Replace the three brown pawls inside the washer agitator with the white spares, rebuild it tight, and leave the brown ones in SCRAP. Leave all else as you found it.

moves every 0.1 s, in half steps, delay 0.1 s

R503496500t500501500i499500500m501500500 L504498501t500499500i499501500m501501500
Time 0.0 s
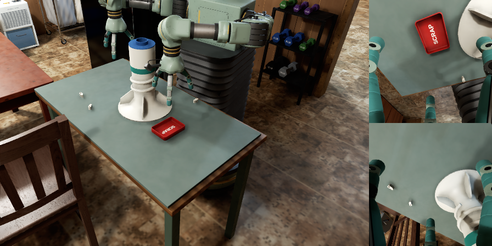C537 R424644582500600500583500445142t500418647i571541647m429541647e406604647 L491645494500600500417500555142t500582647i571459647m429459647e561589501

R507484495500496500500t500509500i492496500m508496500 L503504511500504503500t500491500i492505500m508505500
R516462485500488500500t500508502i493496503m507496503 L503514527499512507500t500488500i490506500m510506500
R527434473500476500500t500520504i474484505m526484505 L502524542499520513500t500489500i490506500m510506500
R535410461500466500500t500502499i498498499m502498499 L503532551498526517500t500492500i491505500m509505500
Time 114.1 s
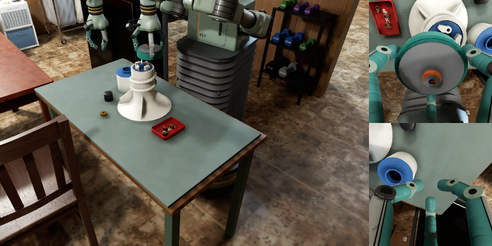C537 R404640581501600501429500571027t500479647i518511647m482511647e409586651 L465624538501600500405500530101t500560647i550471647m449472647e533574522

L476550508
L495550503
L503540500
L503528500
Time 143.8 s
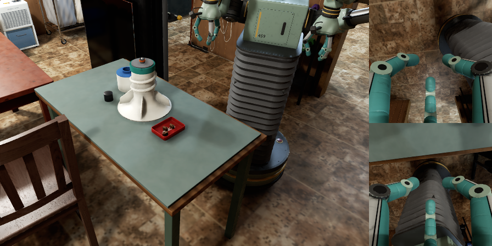C537 R527617553500600500484500599042t500471647i525515647m475514647e485570611 L635617528499600500406499535042t500529647i525486647m475485646e700571532

hold
hold
hold
hold
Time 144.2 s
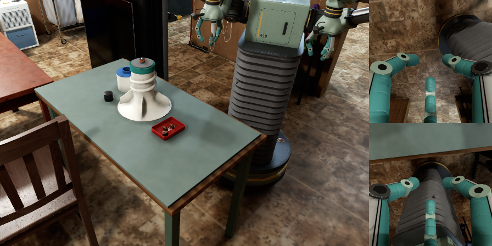C537 R527617553500600500484500599042t500471647i525515647m475514647e488570610 L635618528500600500406500535042t500529647i525486647m475485646e704571534

hold
hold
hold
hold
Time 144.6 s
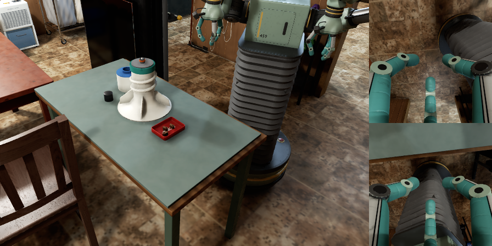C537 R529617553500600500484500599042t500471647i525515647m475514647e488570610 L636617528500600500406500534042t500529647i525486647m475485646e705571534

R492504512500502500500 L499498501
R486510525500504500500
R478520539500508500500
R470528551500510500500
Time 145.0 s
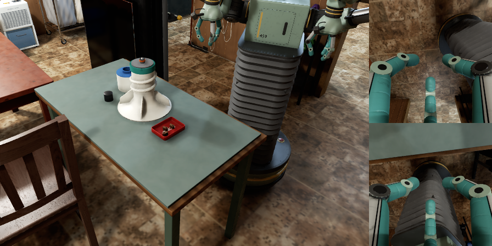C537 R527618555500600500485500599042t500471647i525515647m475514647e488570611 L636617528500600500406500535042t500529647i525486647m475485646e705571534

R464538562500512500500
R459546570500514500500
R457554575500516500500
R456560579500518500500
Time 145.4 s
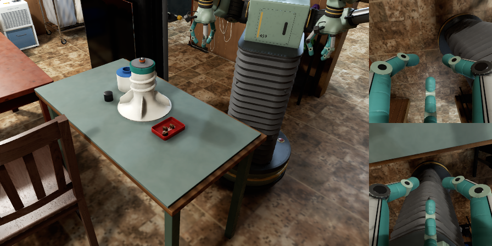C537 R521625565500600500492500600042t500471647i525515647m475514647e482576620 L636617528500600500406500535042t500529647i525486647m475485646e705571534

R458564577500518500500
R460568577500518500500
R462572576500520500500
R466576574501520501500
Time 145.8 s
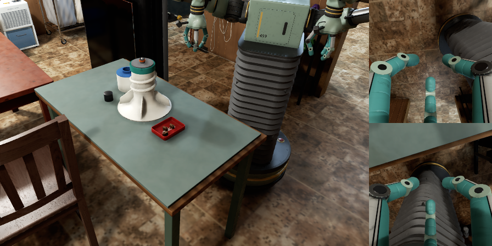C537 R513636577500600500502500600042t500471647i525515647m475514647e476586634 L636617528500600500406500534042t500529647i525486647m475485646e705571534

R469578571501520501500
R470582570501520501500
R471584565500522500500
R474586562500522500500
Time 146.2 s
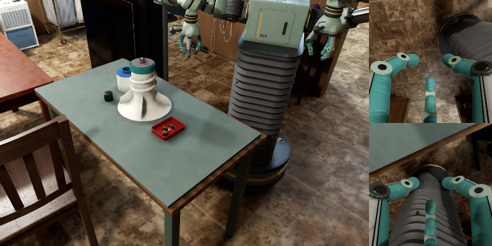C537 R508649589500600500514500599042t500471647i525515647m475514647e473598648 L636617528500600500406500534042t500529647i525486647m475485646e705571534

R478588561500522500500
R482590559500520500500
R488594556500520500500
R493596553499522501500
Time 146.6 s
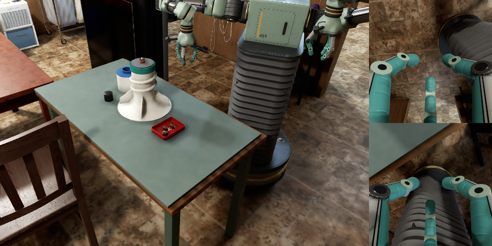C537 R504664598501600500526500597042t500471647i525515647m475514647e474609661 L636617528500600500406500534042t500529647i525486647m475485646e705571534

R499598550499524501500
R503598548500524500500
R506598548500524500500
R508598548500524500500
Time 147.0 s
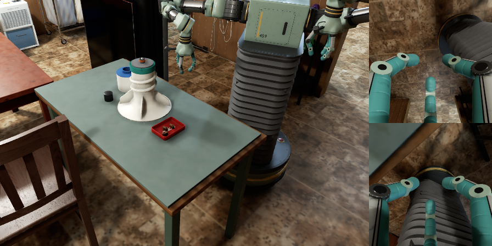C537 R503681607501600500538500592042t500471647i525515647m475514647e477616671 L636617528500600500406500534042t500529647i525486647m475485646e705571534

R508600545500524500500e507502522
R510600543500522500500e502494504
R509602538500520500500e493490483
R510604533499514501500e487492467
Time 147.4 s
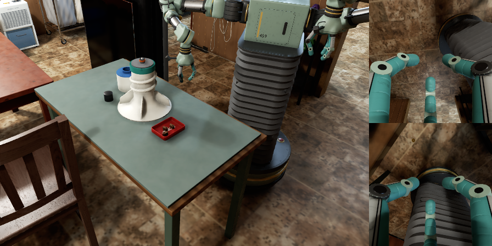C537 R504698614501600500550499586042t500471647i525515647m475514647e479617676 L636617528500600500406500534042t500529647i525486647m475485646e705571534

R513604525499508501500
R515606522
R518606516500500500500
R519606514500498500500e484538422
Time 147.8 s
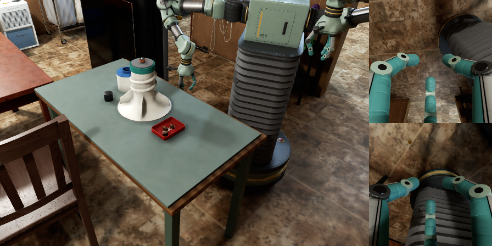C537 R505716618500600500555500584042t500471647i525515647m475514647e477616669 L636617528500600500406500535042t500529647i525486647m475485646e705571534

R520606510500496500500e489554423
R523608510500494500500e496570432
R524608506500494500500
R526608504500494500500
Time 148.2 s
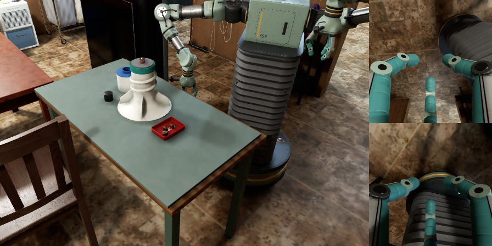C537 R508734619500600500552500585042t500471647i525515647m475514647e474624656 L636617528500600500406500534042t500529647i525486647m475485646e705571534

R524602500499494499500
R523598499499492499500e521584468
R521598495499492501500e529592491
R519600493499492501500e537600504
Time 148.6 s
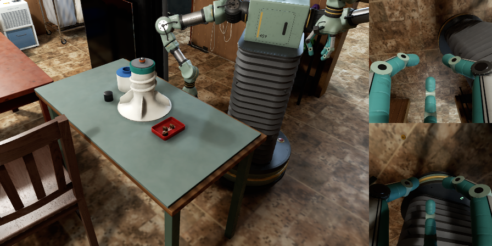C537 R512751619501600500549500587042t500471647i525515647m475514647e476637647 L636617528500600500406500535042t500529647i525486647m475485646e705571534

R519604490499492501500e541598493
R520606486500490500500e543592479
R523604480500490500500e545588465
R524604476500488500500e548584455
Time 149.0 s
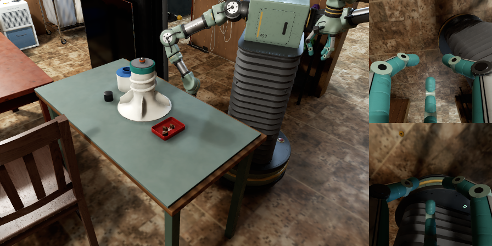C537 R515769617500600500544500590042t500471647i525515647m475514647e482652646 L636617528500600500406500535042t500529647i525486647m475485646e705571534

R522602472499488501500
R524602468499486501500
R522598466500486500500
R522592463500486500500
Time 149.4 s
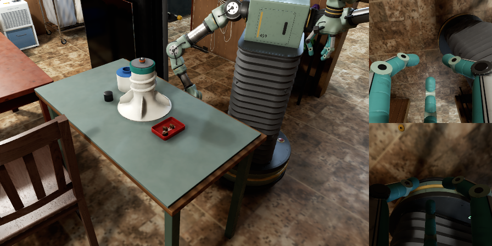C537 R519787613500600500538500592042t500471647i525515647m475514647e490666639 L636617528500600500406500534042t500529647i525486647m475485646e705571534

R519580464500486500500
R518570465499488501500
R514556469499490501500
R511544475499492501500
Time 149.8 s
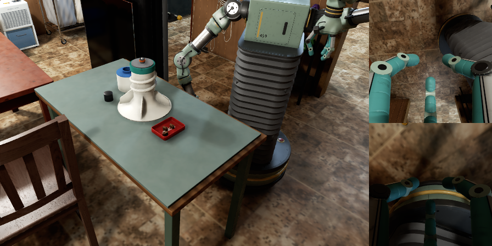C537 R522800606500600500531500595042t500471647i525515647m475514647e501677631 L636617528500600500406500535042t500529647i525486647m475485646e705571534

R506526484e529520470
R504512493e516510479
Re505502488
hold
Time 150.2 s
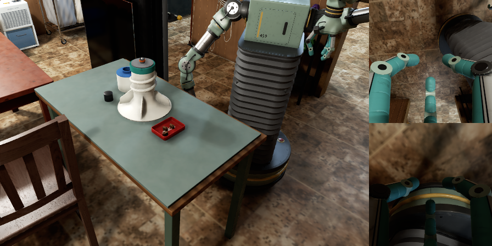C537 R523805604500600500528500596042t500471647i525515647m475514647e507681626 L636617528500600500406500535042t500529647i525486647m475485646e705571534

R500498500
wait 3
R503498500
R505498494500498500500e503504503
R511498488499498499500e507508507
R513500482496498499500e512512513
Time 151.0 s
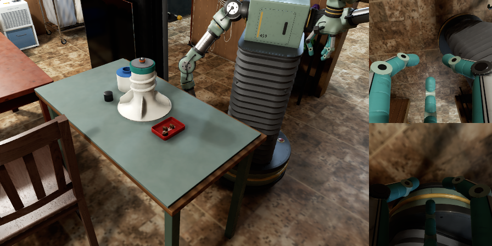C537 R523805603500600500528500596042t500471647i525515647m475514647e507682626 L636617528500600500406500534042t500529647i525486647m475485646e705571534

R516500479496498499500e515516519
R514500478e521520524
R509500478497498500500e523522528
R505498483e525522533
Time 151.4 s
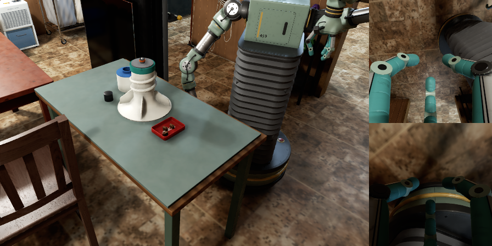C537 R526806600501600498527502596042t500471647i525515647m475514647e509684629 L636617528500600500406500535042t500529647i525486647m475485646e705571534

R497498489e525520535
R490498496e523520537
R483498504e523518537
R479500511501502501500e522516536
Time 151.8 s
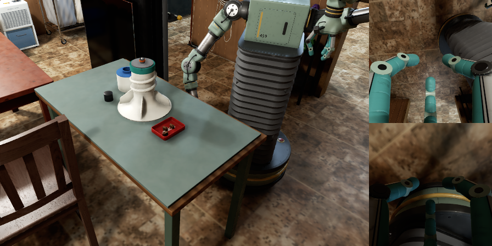C537 R526806598501600498526502596042t500471647i525515647m475514647e513687635 L636617528500600500406500535042t500529647i525486647m475485646e705571534

R478498515e519514533
R478498518504502501500e517512529
R481498518e513508525
R484498515503502500500e509506516
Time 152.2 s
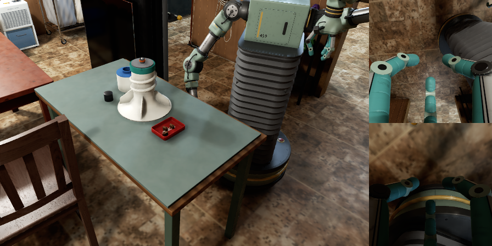C537 R522806600500600499527501596042t500471647i525515647m475514647e516690641 L636617528500600500406500535042t500529647i525486647m475485646e705571534

R491498510501502501500
hold
hold
hold
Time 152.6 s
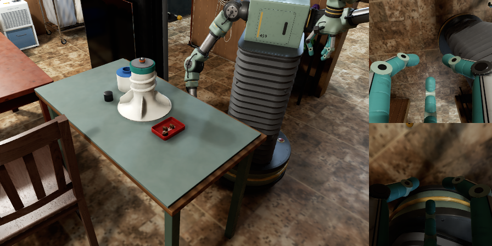C537 R520806602500600500528500596042t500471647i525515647m475514647e517690643 L636617528500600500406500534042t500529647i525486647m475485646e705571534

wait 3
R501496499
hold
hold
R500498500
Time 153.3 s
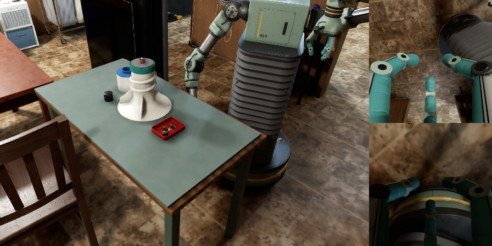C537 R520806601500600500528500596042t500471647i525515647m475514647e517690643 L636617528500600500406500535042t500529647i525486647m475485646e705571534

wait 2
R500498500
R500502500 L501502501
R500510500e501512499 L501510501e499514499
R500520500e500524500 L501522501e499526499
R501534501e497538500 L500534503e499538499
